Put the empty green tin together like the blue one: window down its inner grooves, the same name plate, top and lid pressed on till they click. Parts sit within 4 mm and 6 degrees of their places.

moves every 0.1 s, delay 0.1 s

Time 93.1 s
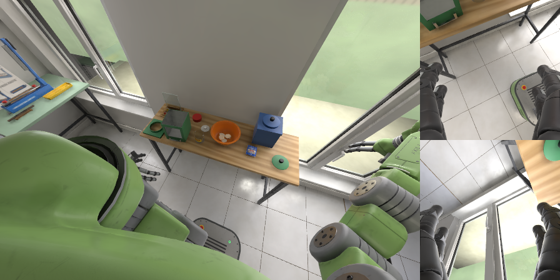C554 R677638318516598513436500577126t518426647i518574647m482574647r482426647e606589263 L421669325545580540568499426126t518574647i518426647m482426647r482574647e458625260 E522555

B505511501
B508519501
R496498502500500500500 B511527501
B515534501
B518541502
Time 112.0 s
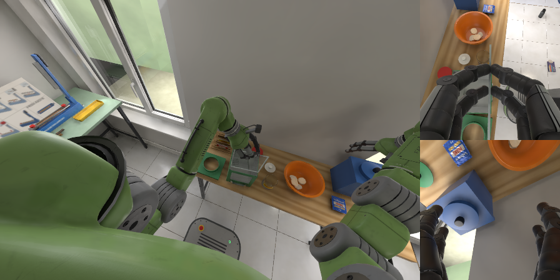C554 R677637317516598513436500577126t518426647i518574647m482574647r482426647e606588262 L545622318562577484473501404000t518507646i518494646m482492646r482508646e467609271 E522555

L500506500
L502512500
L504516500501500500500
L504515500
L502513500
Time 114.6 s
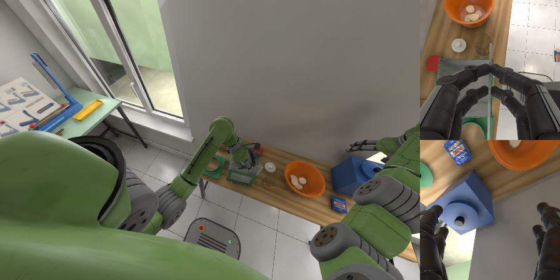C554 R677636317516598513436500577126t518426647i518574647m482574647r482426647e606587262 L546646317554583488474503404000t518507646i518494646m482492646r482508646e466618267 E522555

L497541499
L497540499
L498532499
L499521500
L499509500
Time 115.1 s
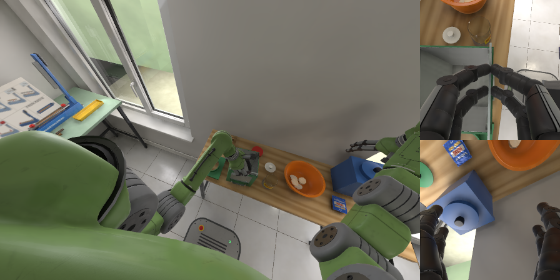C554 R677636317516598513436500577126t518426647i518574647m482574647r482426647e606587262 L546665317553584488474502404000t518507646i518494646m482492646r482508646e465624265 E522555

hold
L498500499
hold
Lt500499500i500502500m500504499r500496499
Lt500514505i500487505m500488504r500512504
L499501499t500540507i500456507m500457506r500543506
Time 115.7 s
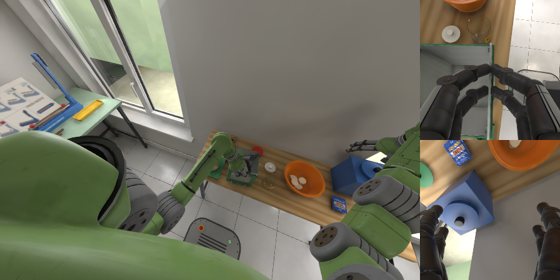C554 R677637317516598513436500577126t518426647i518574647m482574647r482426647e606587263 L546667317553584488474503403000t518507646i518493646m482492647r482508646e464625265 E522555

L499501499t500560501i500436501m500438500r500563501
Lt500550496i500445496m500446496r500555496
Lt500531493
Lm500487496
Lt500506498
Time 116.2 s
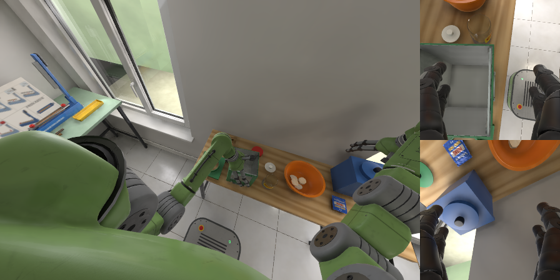C554 R677636317516598513436500577126t518426647i518574647m482574647r482426647e606587262 L546667317553584488474503403126t518571647i518429648m482429648r482572647e464625265 E522555

hold
Lt500501500
hold
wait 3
L498498500
L498486500
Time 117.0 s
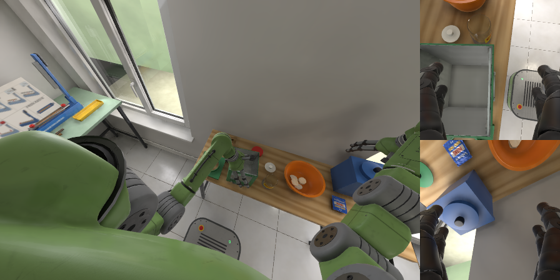C554 R677636317516598513436500577126t518426647i518574647m482574647r482426647e606587263 L546667317553584488474503403126t518575646i518426647m482427647r482574646e464625265 E522555

L498475501500501501500
L497473508502506503500
L495481517504512505500
L493492524505515507500
L491502526506516508500
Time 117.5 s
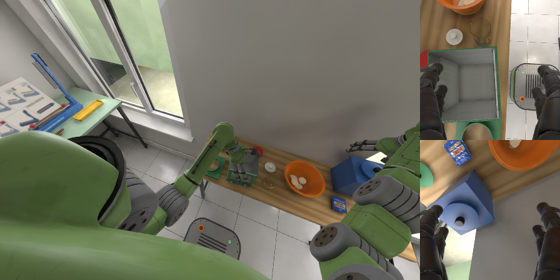C554 R677636318516598513436500577126t518426647i518574647m482574647r482426647e606587263 L545658322548587486464505407126t518574646i518426647m482426647r482574646e468621270 E522555

L491507526506517508500
L491507526507517509500
L491507526507517509500
L491507525507517508500
L491507525507517508500
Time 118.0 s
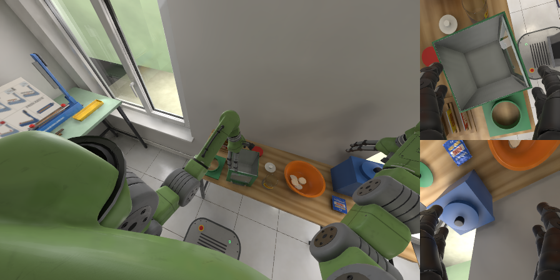C554 R676636317516598513436500577126t518426647i518574647m482574647r482426647e605587262 L541662335530594484436507423126t518574646i518426647m482426647r482574646e476617282 E522555

L491508525507516508500
L491509525508516507500
L491510525508517506500
L491510525509517505500
L491510524510517505500
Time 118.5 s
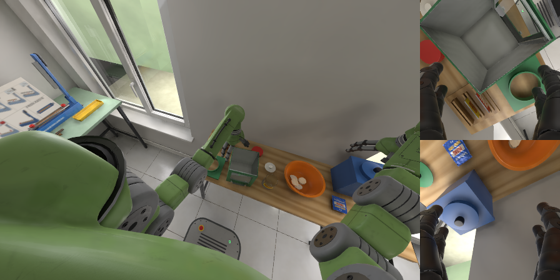C554 R676636317516598513436500577126t518426647i518574647m482574647r482426647e605587262 L536667348514598489416506447126t518574646i518426647m482426647r482574646e483616292 E522555

L491511524510517504500
L491511523510516504500
L491512523511516503500
L491513523511517502500
L491513523511517502500
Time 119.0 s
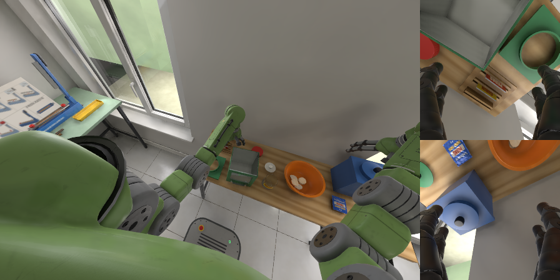C554 R676636317516598513436500577126t518426647i518574647m482574647r482426647e605587262 L532673362505600503403506475126t518574646i518426647m482426647r482574646e485619296 E522555

L491514522512517501500
L490514522512517500500
L490514522512516500500
L491514522512516501500
L491514522511517501500
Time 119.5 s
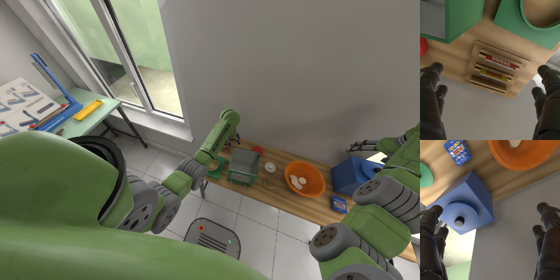C554 R676636317516598513436500577126t518426647i518574647m482574647r482426647e605587262 L528680374507598520400506506126t518574646i518426647m482426647r482574646e483624296 E522555

L491514522511517501500
L491513521511516500500
L492511518510513500500
L494508513508510500500
L496504507
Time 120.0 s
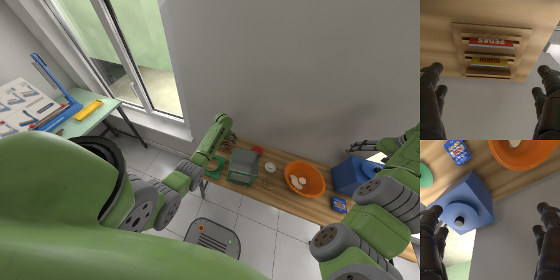C554 R676636317516598513436500577126t518426647i518574647m482574647r482426647e605587262 L525687385512594533406500533126t518574646i518426647m482426647r482574646e480628296 E522555

hold
L499500499501500499500
hold
hold
L500511499
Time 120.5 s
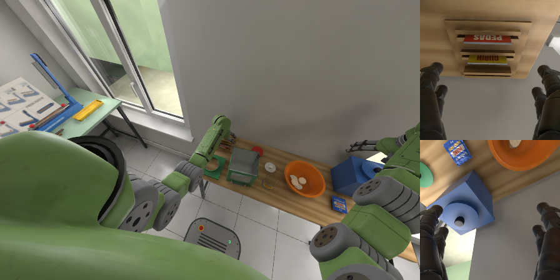C554 R677636317516598513436500577126t518426647i518574647m482574647r482426647e605587262 L524688386513593535407500536126t518574646i518426647m482426647r482574646e479629296 E522555

L502523499
L502530499499500500500
L502528500
L500526499
L499522499
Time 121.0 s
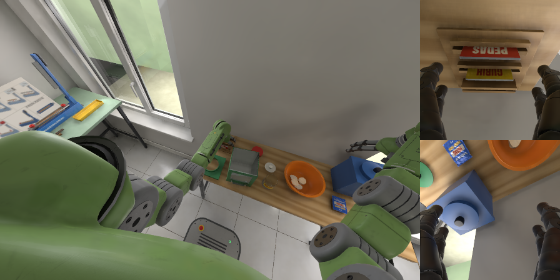C554 R677636317516598513436500577126t518426647i518574647m482574647r482426647e605587262 L526700386513593534407500536126t518574646i518426647m482426647r482574646e480630297 E522555

L498512499
hold
hold
L499499499
hold
hold
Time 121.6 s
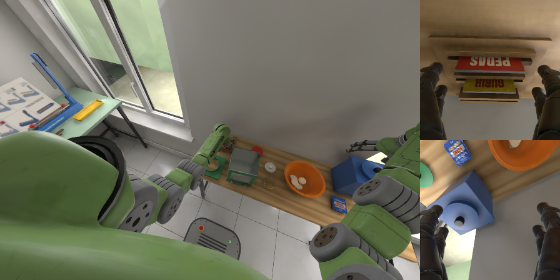C554 R677636317516598513436500577126t518426647i518574647m482574647r482426647e605587262 L526705386513593534407500536126t518574646i518426647m482426647r482574646e481630298 E522555

L499499500
L500499500
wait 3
Lm500504500r500495500
Lm500512503r500487503
Lm500512503r500487503
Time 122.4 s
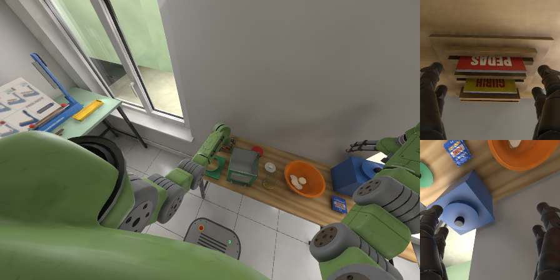C554 R676636317516598513436500577126t518426647i518574647m482574647r482426647e605587262 L526705386513593534407500536126t518574646i518426647m482427647r482573647e481630298 E522555

Lm500513502r500486502
Lm500510501r500489501
Lm500508500r500491500
Lm500508499r500491499
Lm500507499r500492499
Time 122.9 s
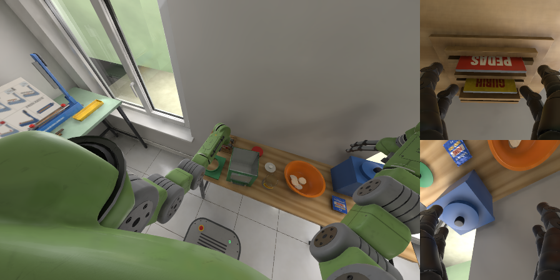C554 R676636317516598513436500577126t518426647i518574647m482574647r482426647e605587262 L526705386513593534407500536126t518574646i518426647m482444650r482554649e481630298 E522555

Lm500507499r500492499
Lm500508498r500492498
Lm500508498r500492498
Lm500510498r500491498
L499497499m500514499r500488498
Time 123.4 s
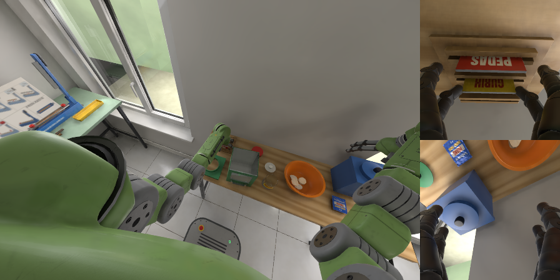C554 R676636317516598513436500577126t518426647i518574647m482574647r482426647e605587262 L526705386513593534407500536126t518574646i518426647m482451647r482547647e481630298 E522555

L499489499m500518499r500484498
L499480499m500520499r500480498
L498473499r500479498
L498472500
L499481500
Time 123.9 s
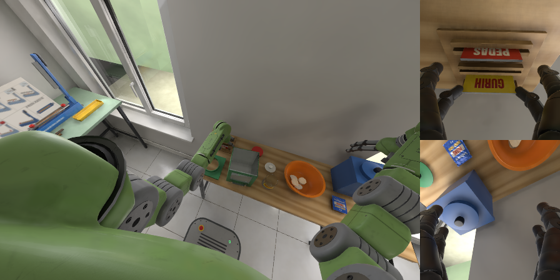C554 R676636317516598513436500577126t518426647i518574647m482574647r482426647e605587262 L526698386513593535407500536126t518574646i518426647m482452647r482546646e480630297 E522555

hold
hold
hold
L495486499
L491471497
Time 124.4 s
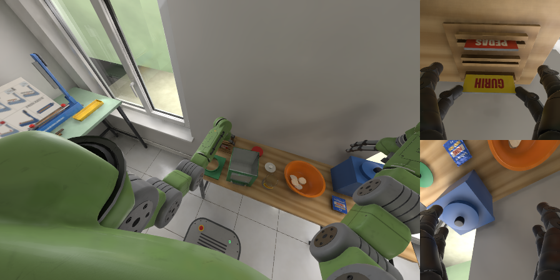C554 R676637317516598513436500577126t518426647i518574647m482574647r482426647e605587262 L526693386513593534407500536126t518574646i518426647m482452647r482546646e480629297 E522555

L487456497
L485449495
L485444493
L486445487
L490452475500500500500
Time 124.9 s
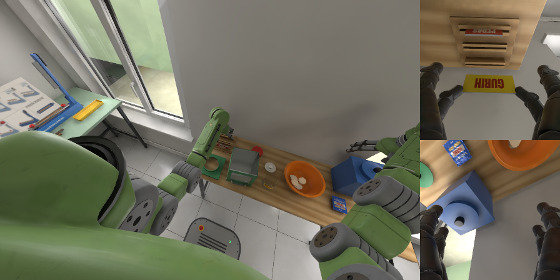C554 R677636317516598513436500577126t518426647i518574647m482574647r482426647e606587262 L521672385514593535407500536126t518574646i518426647m482452647r482546646e477627295 E522555

L495461462
L502475450500499500500
L507486444500499500500
L509495442500499500500
L510499442500499500500
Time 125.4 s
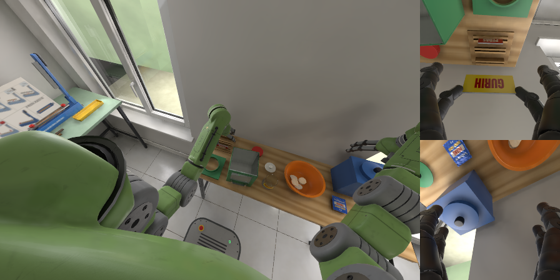C554 R677636317516598513436500577126t518426647i518574647m482574647r482426647e606587262 L520655365514592536406500535126t518574646i518426647m482452647r482546646e473628281 E522555

L511501442500499499500
L511501442501499499500
L511500442
L511501441500499500500
L511503441500499500500
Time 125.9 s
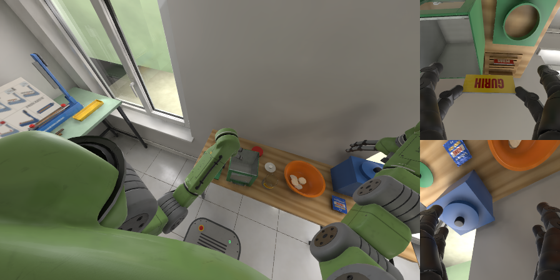C554 R677637317516598513436500577126t518426647i518574647m482574647r482426647e606587262 L525655336514591539406500533126t518574646i518426647m482452647r482546646e465630264 E522555

L512507443500499499500
L514518449501499499500
L517531458501498499500
L517544472502498499500
L517551486502498498500
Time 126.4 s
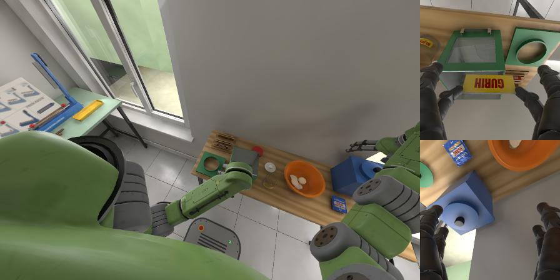C554 R677636318516598513436500577126t518426647i518574647m482574647r482426647e606587263 L532662310513590542405500530126t518574646i518426647m482452647r482546646e456631258 E522555

L515555495502499499500
L514553500502499498500
L511545501502499498500
L507534501
L503519500
